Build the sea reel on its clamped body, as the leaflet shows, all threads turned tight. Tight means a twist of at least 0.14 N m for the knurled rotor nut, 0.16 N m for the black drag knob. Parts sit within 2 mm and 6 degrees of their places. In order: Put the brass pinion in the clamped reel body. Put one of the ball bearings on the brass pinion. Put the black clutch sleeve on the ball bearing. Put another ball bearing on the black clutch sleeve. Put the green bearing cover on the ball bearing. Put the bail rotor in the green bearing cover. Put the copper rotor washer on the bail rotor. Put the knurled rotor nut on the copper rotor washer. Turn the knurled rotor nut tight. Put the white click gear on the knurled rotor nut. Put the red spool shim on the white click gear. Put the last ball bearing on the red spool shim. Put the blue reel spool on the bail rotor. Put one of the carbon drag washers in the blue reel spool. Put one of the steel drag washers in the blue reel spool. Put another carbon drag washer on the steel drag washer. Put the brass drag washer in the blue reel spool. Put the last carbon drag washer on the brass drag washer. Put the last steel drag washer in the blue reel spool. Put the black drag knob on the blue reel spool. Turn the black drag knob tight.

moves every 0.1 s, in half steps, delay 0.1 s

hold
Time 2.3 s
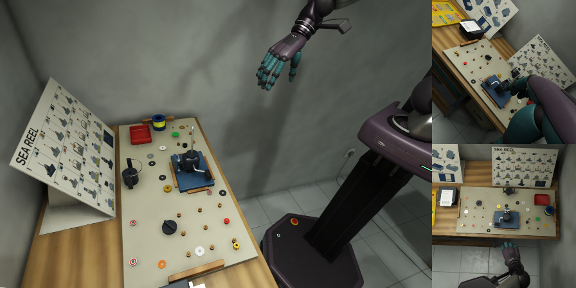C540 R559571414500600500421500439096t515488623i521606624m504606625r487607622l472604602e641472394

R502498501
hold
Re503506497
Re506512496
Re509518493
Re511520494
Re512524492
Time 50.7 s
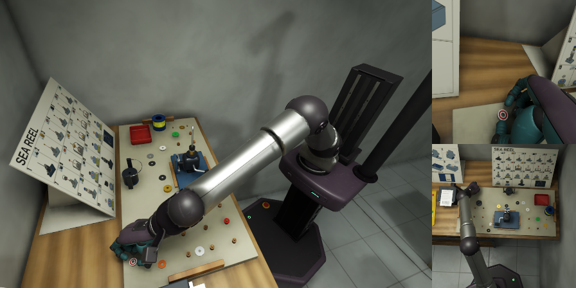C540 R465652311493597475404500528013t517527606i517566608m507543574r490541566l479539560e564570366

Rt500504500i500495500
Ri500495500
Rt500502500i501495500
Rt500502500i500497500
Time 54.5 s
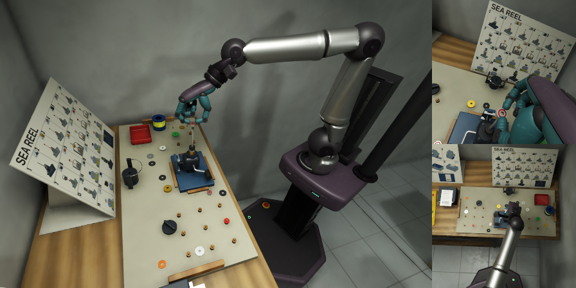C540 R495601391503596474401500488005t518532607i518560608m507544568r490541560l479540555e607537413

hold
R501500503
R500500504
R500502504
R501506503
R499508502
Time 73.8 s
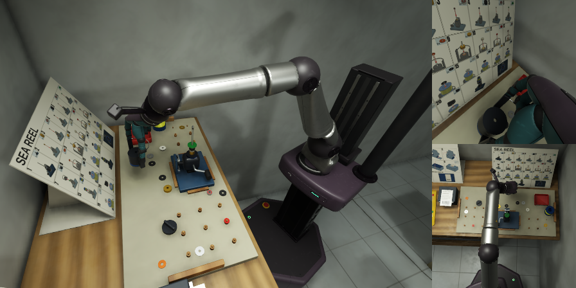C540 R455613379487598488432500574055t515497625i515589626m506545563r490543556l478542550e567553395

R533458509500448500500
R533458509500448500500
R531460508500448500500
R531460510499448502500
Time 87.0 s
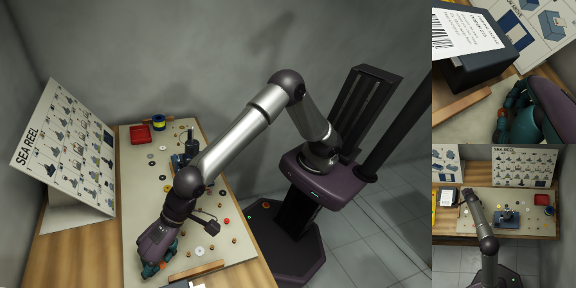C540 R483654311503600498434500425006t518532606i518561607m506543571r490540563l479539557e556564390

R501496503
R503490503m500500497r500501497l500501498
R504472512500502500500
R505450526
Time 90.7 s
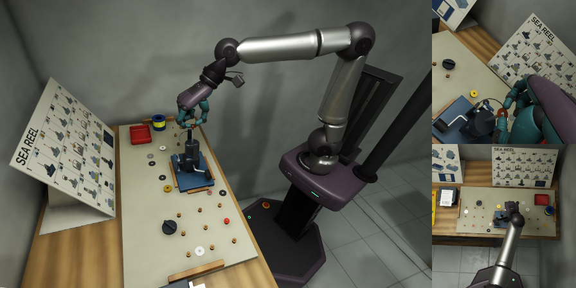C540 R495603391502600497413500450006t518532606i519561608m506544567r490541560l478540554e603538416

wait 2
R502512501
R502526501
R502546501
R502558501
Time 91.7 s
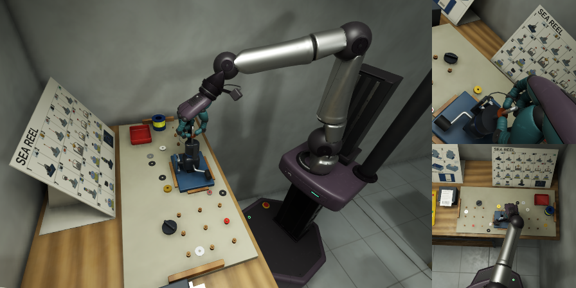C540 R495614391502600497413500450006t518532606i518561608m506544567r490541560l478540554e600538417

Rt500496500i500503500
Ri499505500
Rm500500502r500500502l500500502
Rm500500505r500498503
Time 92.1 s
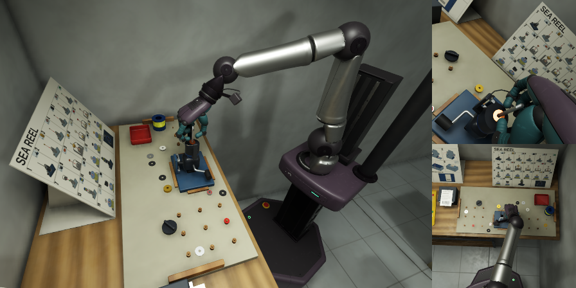C540 R495615391502600497413500450011t518528606i518565608m506544567r490541560l478540554e600538417

Rm500500505r500498503l500500503
Rm500500504r500499503
hold
Rm500500502r500500502l501500501
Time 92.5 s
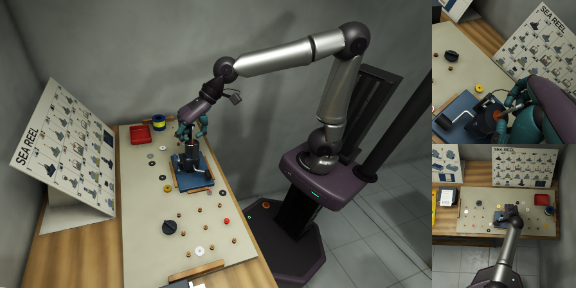C540 R495615391502600497413500450012t518528606i517566608m506543573r490540564l478540557e600538417

Rr500500502
Rl500500501
hold
Rl500499501
R502494501t499494501i499505500
R502476501l501499501
R500454500500502500500t499496500
R494436493502514501500i500502499
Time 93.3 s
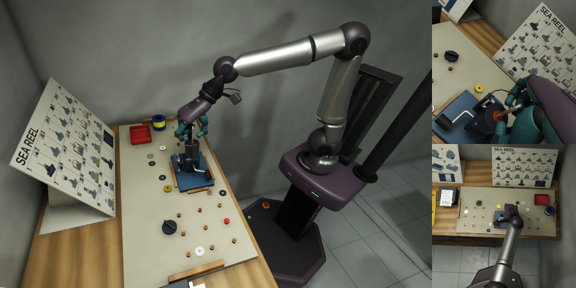C540 R495614391502600497413500450019t517523607i517570608m506543574r490540566l479539559e601538417

R489430485504526501500t500500499
R483442476506538502500
R480460473506546502500
R477480470507550503500
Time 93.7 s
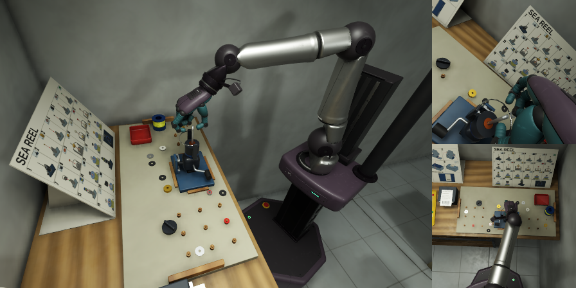C540 R493604389501600499407501462020t517522606i517572607m506543574r490540566l479539560e603538415

R476492469507550503500
R476502469507550503500
R476508469506550502500
R475512471506552502500
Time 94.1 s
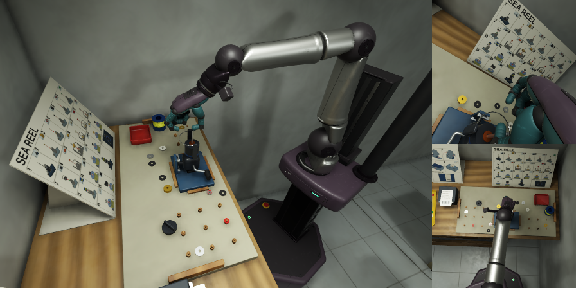C540 R489603384500600503401501488020t517522606i517572607m506543574r490540566l479539560e600538412

R476516469506552500500e450510480
R475518471508552501500
R475520471508552501500
R475524471506552500500
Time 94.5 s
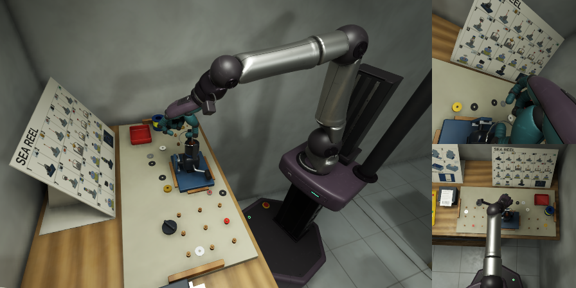C540 R485606380502600506401501515020t517522606i517572607m506543574r490540566l479539560e592540409

R475528471507552498500
R475534471507550498500
R475542471507550498500
R475554471507550498500
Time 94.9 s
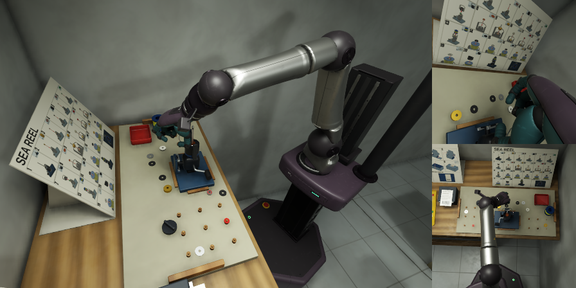C540 R481610375504600509409500541020t517522606i517572607m506543574r490540566l479539560e582544402

R477570472506550496500
R481596478506540496500
R487620484503528497500
R492636493503516499500e448542469
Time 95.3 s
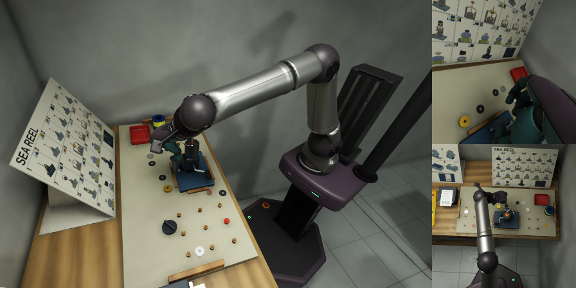C540 R478622371509599510422500562020t517522606i517572607m506543574r490540566l479539560e571551393

R499640497e455538478
R500628500
R502608501
R502570501
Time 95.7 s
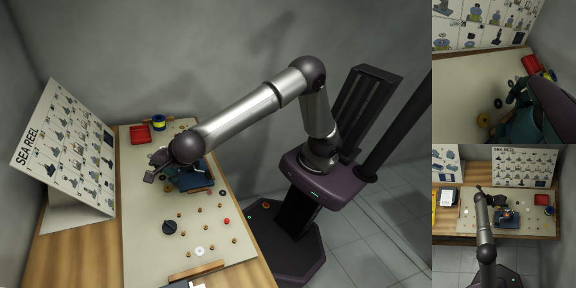C540 R477641370510599511425500566020t517522606i517572607m506543574r490540566l479539560e566556390

R502538501
hold
hold
hold
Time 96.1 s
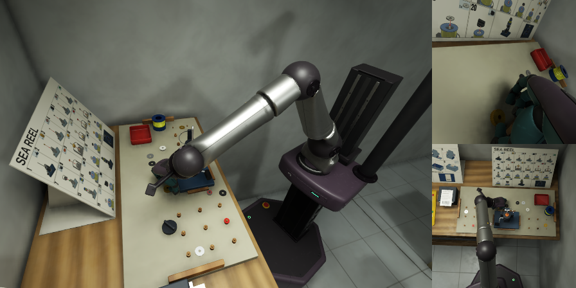C540 R477650370509599511425500566020t517522606i517572607m506543574r490540566l479539560e563558389

hold
R507508503
R512514502
R512518502
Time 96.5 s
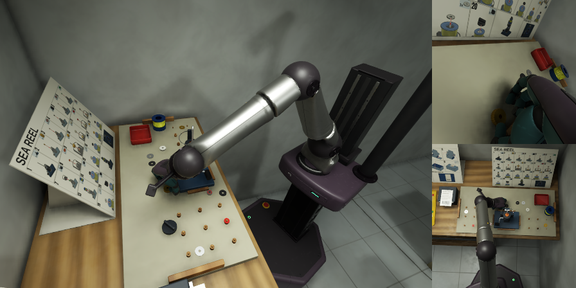C540 R478651370510599511425500566020t517522606i517572607m506543574r490540566l479539560e563558389

R507516503t500505500i500495500
R504512501
R501508503
Ri500495500
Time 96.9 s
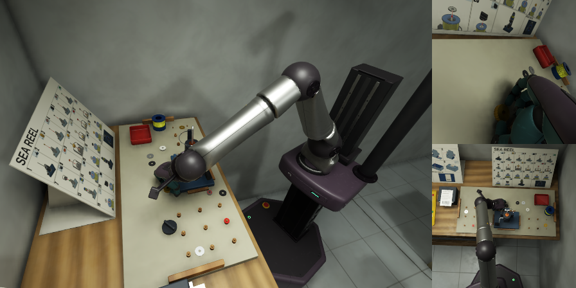C540 R478653370509599511425500566014t517527606i517567607m506543574r490540566l479539560e563558388

hold
Rt500497500i501495500
Rt500499499i500499499
R502500501t500503499i500498499m500500497r500500498l500500498
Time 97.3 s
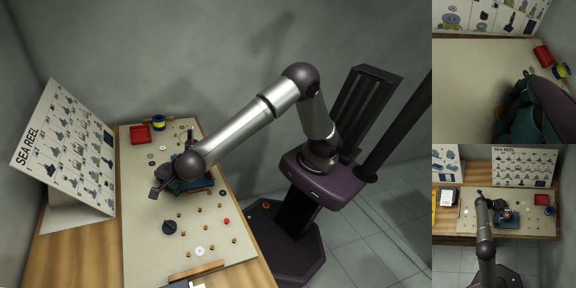C540 R478653370509599511425500566014t517525606i518564608m506543574r490540566l479539559e563558388

Rr500500497
Rt501505499i501497499m500500497l501500497
Rt501502500i500498500m500500497r500500497
Rm500500497r500500497l500500497
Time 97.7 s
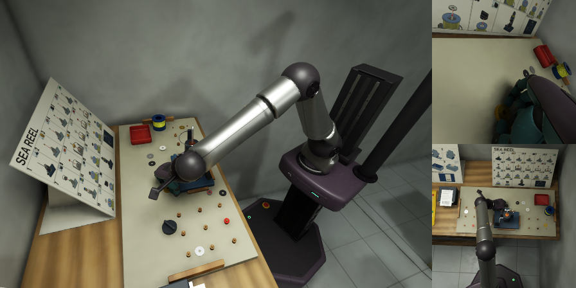C540 R478653370509599511425500566011t517528606i518564607m506543570r490540563l479539557e563558388

R502494501m500500497r500501498l500501498
R501486503
R501462503
R501434503
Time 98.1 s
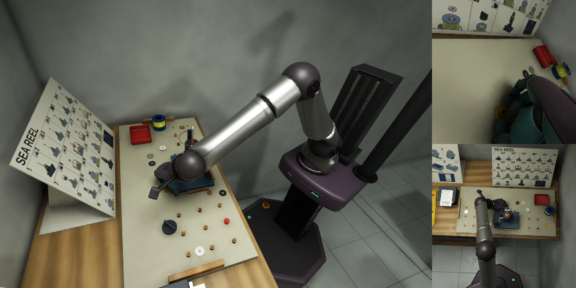C540 R478652370509599511425500566011t518528607i517565608m506543568r491540561l479540555e564558389

R502402501
R503376503
R507360509500492500500e542462531
R515356517500482500500e552456542
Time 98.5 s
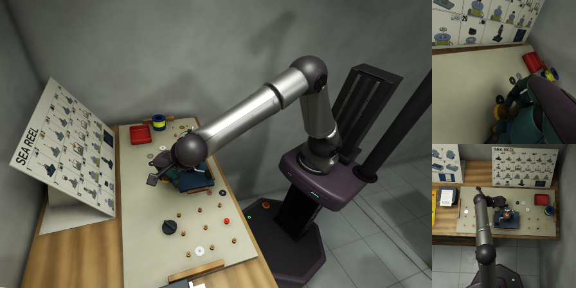C540 R478635371509599511425500566011t518528607i517565608m506543568r491540561l479540555e569553391

R523364528500470500500
R530376538500460500500
R536392546500452500500
R538408547500450500500
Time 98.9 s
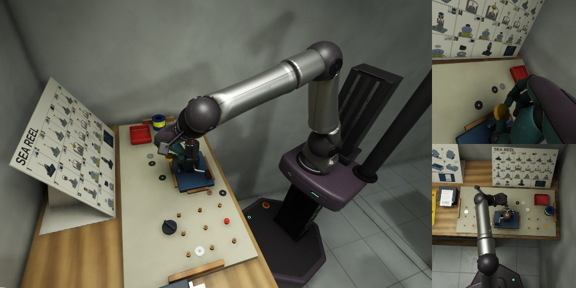C540 R481617375508599512416500554011t518528607i517565608m506543568r491540561l479540555e576547397

R539422549500448500500
R539430549500448500500
R539438549500448500500
R539444549500448500500
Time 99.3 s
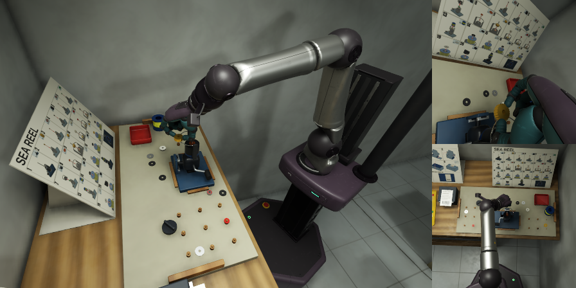C540 R488604383504599514403500525011t518528607i517565608m506543568r491540561l479540555e593540408

R539454549500448500500
R537466549499450502500
R533488541499458502500
R526510532499468502500t499500499i501497498r499501500
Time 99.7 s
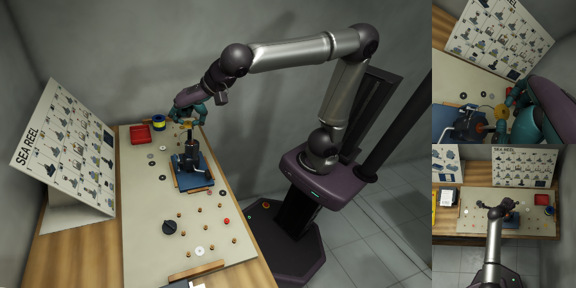C540 R492599389501599514400501502011t518528607i517565608m506543568r491540561l479540555e602538411

R516516519500480500500
hold
R502504505500496500500
hold
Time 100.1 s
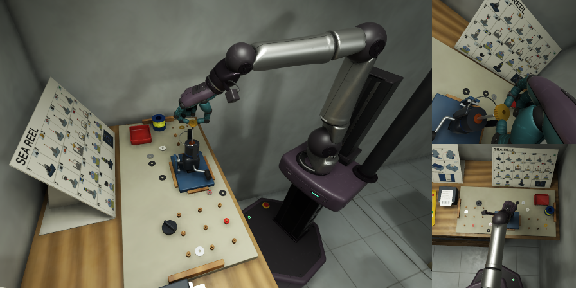C540 R495601392499599514400500490011t517528606i518564607m506543568r490541561l479540555e608537412

R501500503
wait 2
R501502503
R503504503
R503506503
R504508501
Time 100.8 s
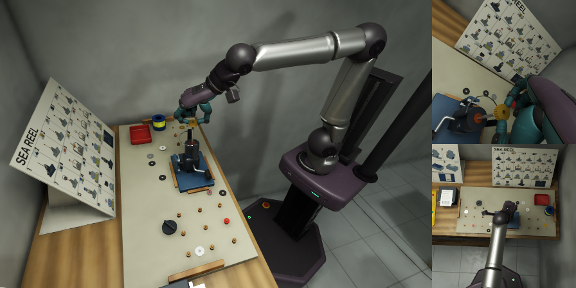C540 R495601392499599514400500490011t517528606i518564607m506543568r490541561l479540555e608537412

R502508501
R502508501
hold
R501504503
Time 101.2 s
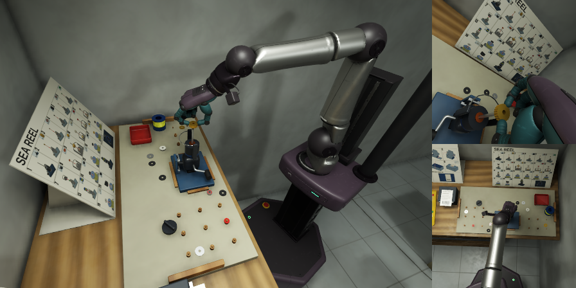C540 R495603392499599514400500490011t517528606i518564607m506543568r490541561l479540555e608537412

hold
hold
hold
hold
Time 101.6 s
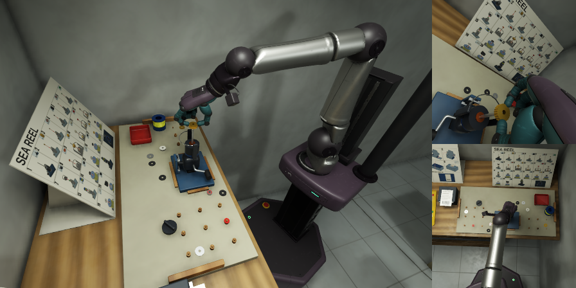C540 R495603393499599514400500490011t517528606i518564607m506543568r490541561l479540555e608537412

R502508501
R502516501498500499500
R502524501486498499500
R501526503473500498500
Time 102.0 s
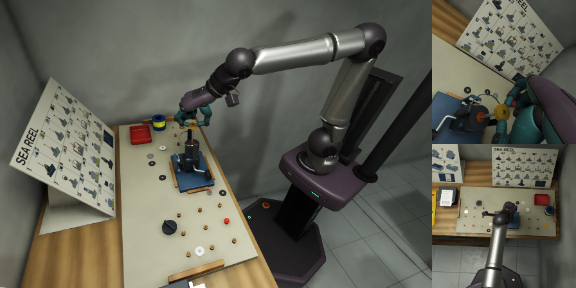C540 R495604393499599514400500490011t517528606i518564607m506543568r490541561l479540555e607537412

R501532503473500498500
R501538503481500499500
R502544501t501501500i500498500
R502540501i500499500
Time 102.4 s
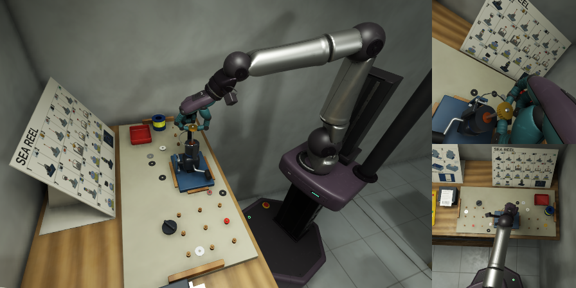C540 R495609392500600502401500490011t517528606i518564607m506543568r490541561l479540555e607537412

R504536501t500499500i500501500
Rt499498500i500503500
Rt499496500i500505500
Rt499496500i499505500m500498505
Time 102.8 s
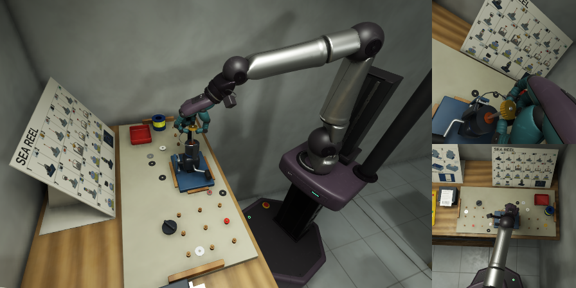C540 R494611393499600500401499490012t517527606i518564606m506545562r490541561l479540555e606537413

hold
Rm500500502
hold
R501496496
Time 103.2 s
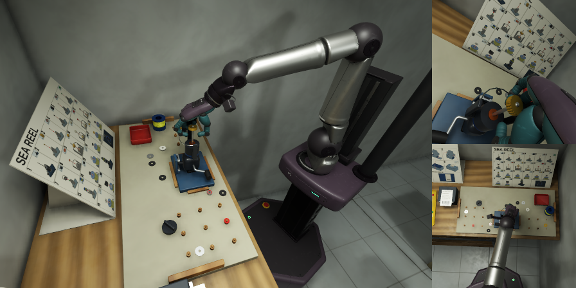C540 R495614393500600500401500490017t516524606i517568606m506543567r490541561l479540555e606537413

R501482496m501501501
R501464498
R501448498
R501442496
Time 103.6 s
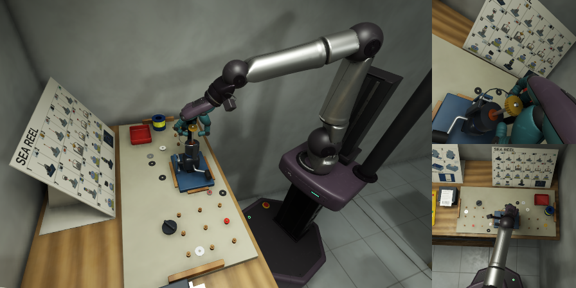C540 R495612393500600500401500490018t516524606i517568606m507544569r490541561l479540555e607537412

R501454496
Ri500501500
Ri500501501m499499502r500500502l500500502
Ri500502501m499499504r500499503
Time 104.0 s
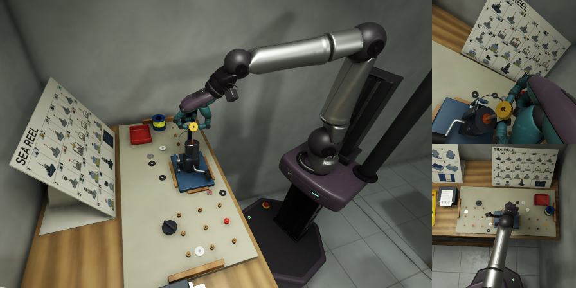C540 R495606392500600500401500490018t516524606i517569606m507544568r490541561l479540555e608537412

Rt501500501m500500505r500499503
Rr500500502l500500502
Rt500497500i499503500r500500502
Rt500497500m500500501r500500502l500500502
